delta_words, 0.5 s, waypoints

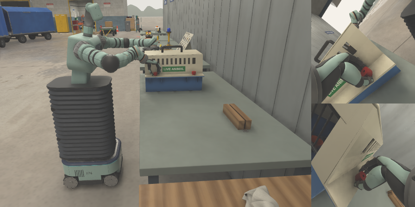R -9 362 1470, 22 97 7, 92 -24 31, 26, tips 12 19 105, 18 57 105, 3 58 106. L -19 362 1803, 3 97 -23, -11 23 97, 26, tips 16 -19 105, 18 -58 106, 3 -56 106. Base. Camera 507, -1 37 93, 100 2 0

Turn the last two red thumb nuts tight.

R near 3 ccw 45 open 6t500497500i500502500m500503500 L left 3 down 1 near 2 ccw 45 open 6t498501500i500497500m500495500 B500500500
